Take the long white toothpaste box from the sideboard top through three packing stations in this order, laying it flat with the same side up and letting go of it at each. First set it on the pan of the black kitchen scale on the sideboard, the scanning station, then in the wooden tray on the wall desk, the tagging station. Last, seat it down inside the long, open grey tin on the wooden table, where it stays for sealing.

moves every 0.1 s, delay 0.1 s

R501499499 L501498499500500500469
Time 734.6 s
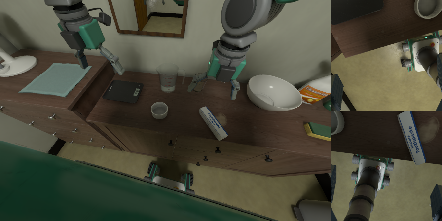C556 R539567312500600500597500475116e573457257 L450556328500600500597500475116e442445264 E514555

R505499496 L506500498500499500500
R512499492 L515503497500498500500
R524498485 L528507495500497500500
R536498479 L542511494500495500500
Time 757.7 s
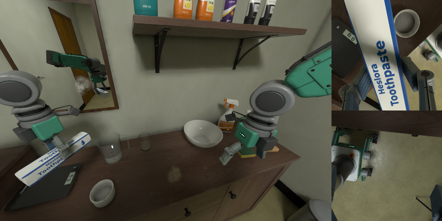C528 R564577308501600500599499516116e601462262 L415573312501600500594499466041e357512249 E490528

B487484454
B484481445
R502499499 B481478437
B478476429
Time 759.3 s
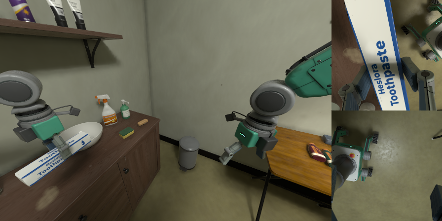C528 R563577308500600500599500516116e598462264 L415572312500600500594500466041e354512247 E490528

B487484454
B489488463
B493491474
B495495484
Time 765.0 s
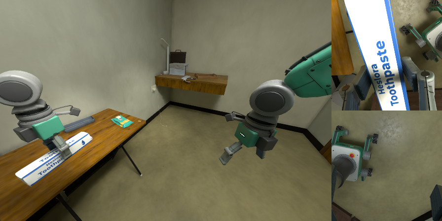C528 R563577308500600500599500516116e601462262 L415573312500600501594500466041e357512251 E490528

B560488485
B564487484
B567486483
B570485482
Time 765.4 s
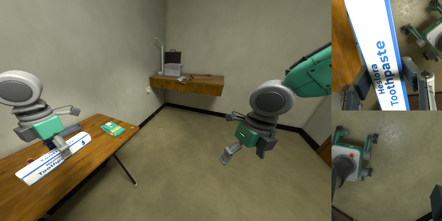C528 R563577308500600500599500516116e601462261 L415573312500600500594500466041e358512250 E490528

B572485481
B574485481
B576484480
B577484480
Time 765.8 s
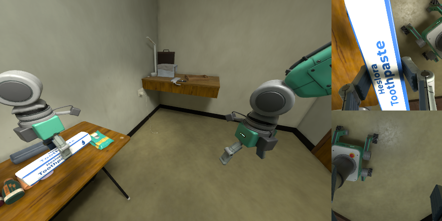C528 R563577308500600500599500516116e601462261 L415573312500600500594500466041e357512250 E490528

B577484480
B578484480
B578484480
B578484480
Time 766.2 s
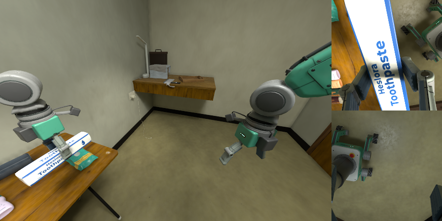C528 R563577308500600500599500516116e601462261 L415573312500600500594500466041e357512250 E490528

B577484480
B576484480
B574484481
B572485482
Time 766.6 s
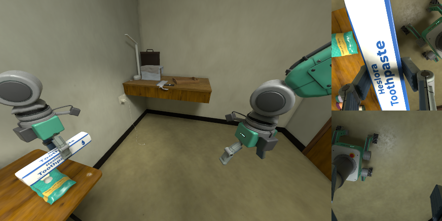C528 R563577308500600500599500516116e601462261 L415573312500600500594500466041e357512250 E490528

B571485482
B569486482
B565486483
B562487484
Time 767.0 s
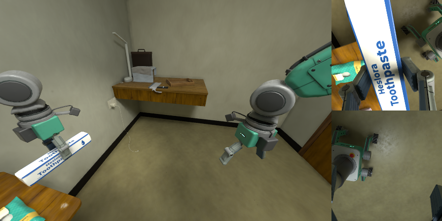C528 R563577308500600500599500516116e601462261 L415573312500600500594500466041e357512250 E490528

B559488485
B556489486
B551490487
B547491488
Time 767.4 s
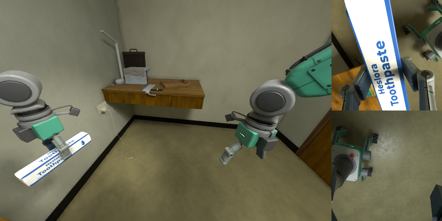C528 R563577308500600500599500516116e601462261 L415573311500600500594500466041e357512250 E490528

B543491488
B538492490
B533493491
B528495493
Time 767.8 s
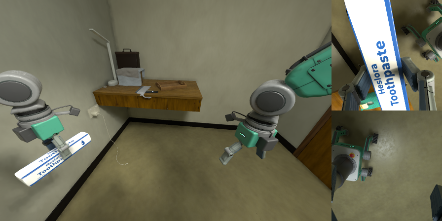C528 R563577308500600500599500516116e601462261 L415573311500600500594500466041e357512249 E490528

B523496494
B518497495
B513497496
B508498498
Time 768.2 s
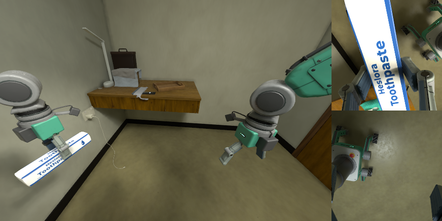C528 R563577308500600500599500516116e601462261 L415573311500600500594500466041e357512249 E490528

hold
B504499499
B508499498
B514498497
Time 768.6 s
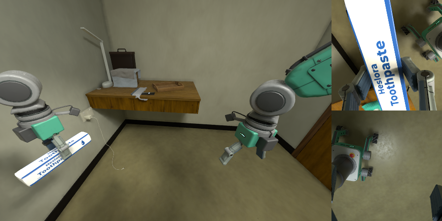C528 R563577308500600500599500516116e601462261 L415573312500600500594500466041e357512250 E490528

B519496495
B525495494
B530494493
B535493492
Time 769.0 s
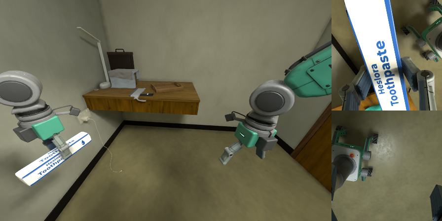C528 R563577308500600500599500516116e601462262 L415573312500600500594500466041e357512250 E490528

B539492490
B544491489
B548490487
B552489487
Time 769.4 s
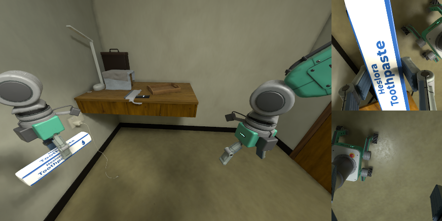C528 R563577308500600500599500516116e601462262 L415573312500600501594500466041e357512250 E490528

B557489486
B560488485
B563487484
B566486483
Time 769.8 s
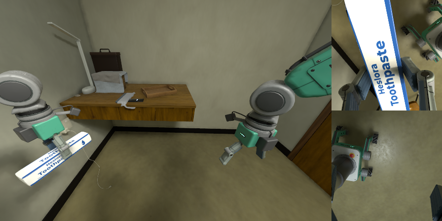C528 R563577308500600500599500516116e601462262 L415573312500600500594500466041e357512250 E490528

B569486482
B571486482
B573485482
B575484481
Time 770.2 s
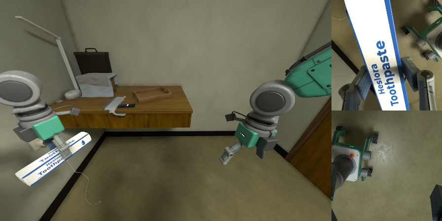C528 R563577308500600500599500516116e601462261 L415573312500600500594500466041e357512250 E490528

B576484481
B577484480
B578484480
B578484480
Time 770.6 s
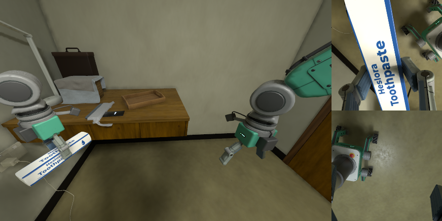C528 R563577308500600500599500516116e601462261 L415573312500600500594500466041e357512250 E490528

B577484481
B577484481
B577484481
B575484481
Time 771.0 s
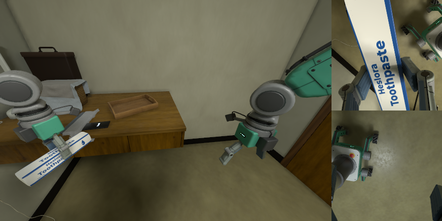C528 R563577308500600500599500516116e601462261 L415573312500600500594500466041e357512250 E490528

B573484481
B571485482
B569486482
B567486483
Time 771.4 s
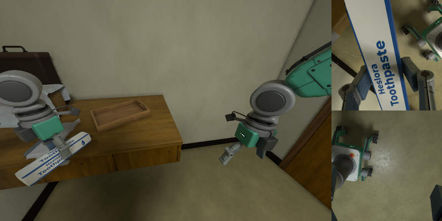C528 R563577308500600500599500516116e601462261 L415573312500600500594500466041e357512250 E490528

B564487484
B561488485
B557489485
B553489486
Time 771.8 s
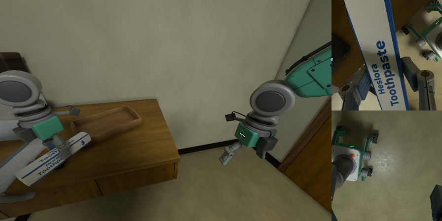C528 R563577308500600500599500516116e601462261 L415573312500600500594500466041e357512250 E490528

B549490488
B545491489
B540492490
B536493491
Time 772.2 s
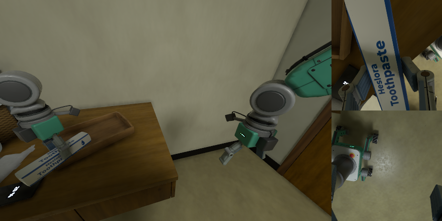C528 R563577308500600500599500516116e601462261 L415573311500600500594500466041e357512249 E490528

B531494492
B526495493
B520496495
B515497496
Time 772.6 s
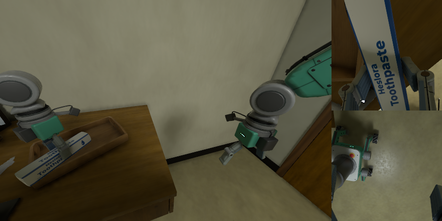C528 R563577308500600500599500516116e601462261 L415573311500600500594500466041e357512249 E490528

B510498498
hold
hold
hold
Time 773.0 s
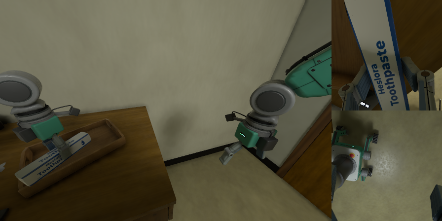C528 R563577308500600500599500516116e601462261 L415573311500600500594500466041e357512249 E490528

hold
hold
hold
hold
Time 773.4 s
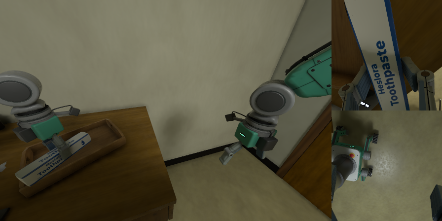C528 R563577308500600500599500516116e601462261 L415573312500600500594500466041e357512250 E490528

hold
L497498506500502500500
L491498515500505500500
L484498528500509500500
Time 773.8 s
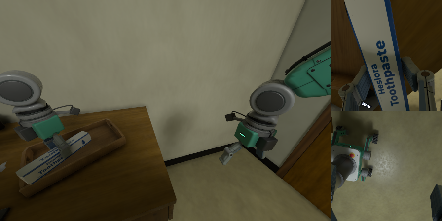C528 R563577308500600500599500516116e601462262 L414573314500600500593500464041e357512250 E490528

L479499537500512500500
L476500543501515500500e510508520
L475503545501517501500e511511523
L474509544501517501500e512513524
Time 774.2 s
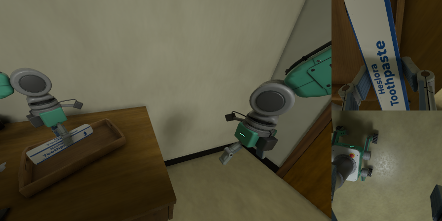C528 R563577308500600500599500516116e601462261 L405573329501600500585499448041e360514256 E490528

L476516541501517501500e514514525
L480526535501514500500e512518522
L485532527501509501500e511519520
L490535517501505501500e507519515
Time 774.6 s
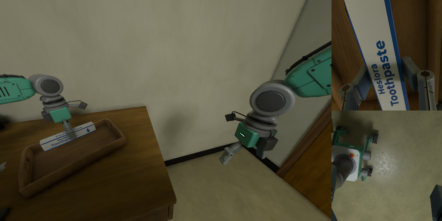C528 R563577308500600500599500516116e601462261 L396582345501600499572499431041e365520265 E490528

L495534509
L498529503
L500524500
L501517499
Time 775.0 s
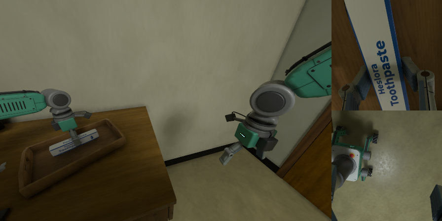C528 R563577308500600500599500516116e601462261 L393596349500600500570500429041e367526269 E490528

L501511499
L501504499
hold
hold
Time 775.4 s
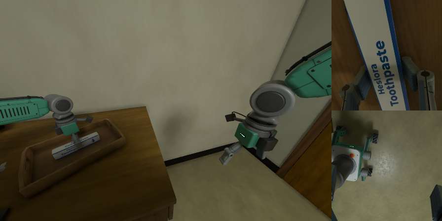C528 R563577308500600500599500516116e601462261 L393601349500600500570500429042e367529270 E490528

L501500499500500500533
hold
hold
hold
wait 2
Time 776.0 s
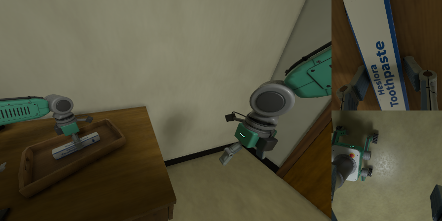C528 R563577308500600500599500516116e601462261 L393601349500600500570500429059e367529270 E490528

L501498498
hold
L501494499
L501486499
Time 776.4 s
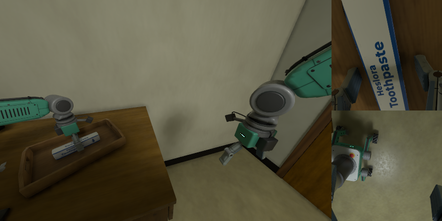C528 R563577308500600500599500516116e601462261 L393601349500600500570500429075e367529270 E490528

L501476499e501494499
L501468499e501492498
L500468499
L500475499
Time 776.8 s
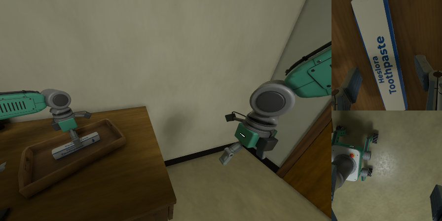C528 R563577308500600500599500516116e601462261 L393593349500600500570500429075e366526269 E490528

L501485499
L501493499
hold
hold
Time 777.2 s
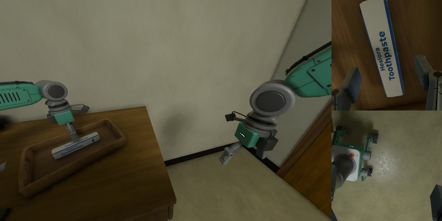C528 R563577308500600500599500516116e601462261 L393586349500600500570500429075e367523268 E490528

hold
L501505499
L501513499
L500521499
L500523499
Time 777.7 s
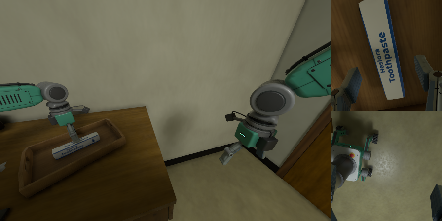C528 R563577308500600500599500516116e601462261 L393589349500600500570500429075e367524269 E490528

L501520499
L501514499
L501506499e501508503
hold
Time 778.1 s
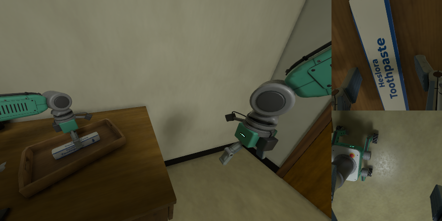C528 R563577308500600500599500516116e601462261 L393598349500600500570500429075e367527270 E490528

hold
L501498499500500500462
hold
hold
hold
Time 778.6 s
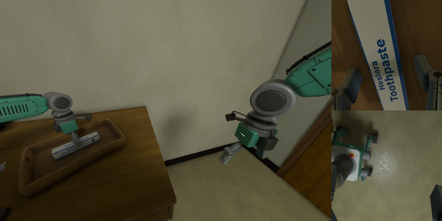C528 R563577308500600500599500516116e601462261 L393598349500600500570500429075e367528270 E490528

hold
hold
hold
hold
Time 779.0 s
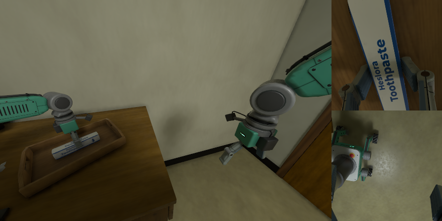C528 R563577308500600500599500516116e601462261 L393598349500600500570500429041e367528270 E490528

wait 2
L500490499
L500480498
L501466496
L503457491
L505454481e493484487
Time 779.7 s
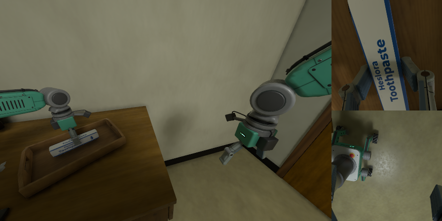C528 R563577308500600500599500516116e601462261 L393592349500600500570500429041e367525268 E490528

L506457471500499500500
L507467461
L509475455
L509484451499499500500
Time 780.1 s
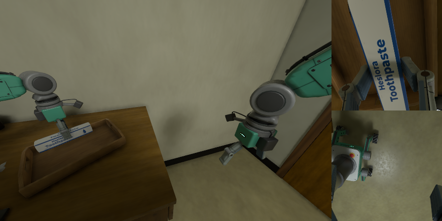C528 R563577308500600500599500516116e601462261 L395576338500600501571501429041e361518260 E490528

L509490454e483500473
L507495463499499500500
L505497475
L504497487
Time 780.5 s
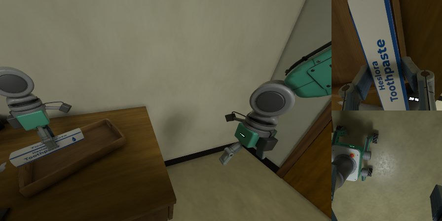C528 R563577308500600500599500516116e601462262 L398572321500600501571501430041e354517248 E490528

L503498495
hold
hold
hold
E502500
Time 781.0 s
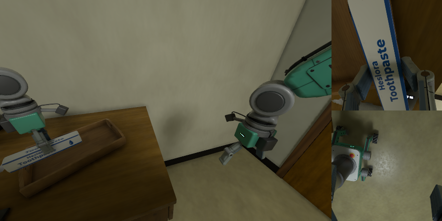C528 R563577308500600500599500516116e601462261 L399571318500600500572500430041e354516246 E490528

E518505
E548513
E583522
E609529
E618531
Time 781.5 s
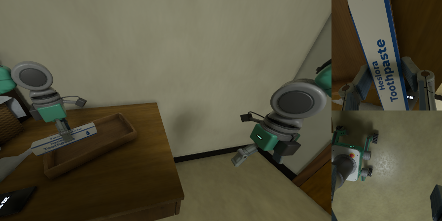C531 R575576298500600500600500502116e605461247 L414570332500600500561500420041e358515268 E499530

E607528
E577520
hold
hold
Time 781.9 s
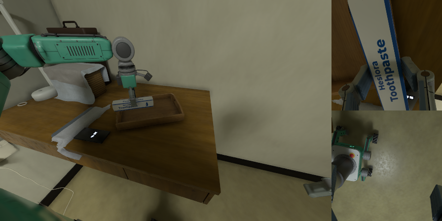C537 R599574260500600500591500458116e604459201 L469568360500600500520500402041e391513327 E524537

hold
hold
hold
hold
hold
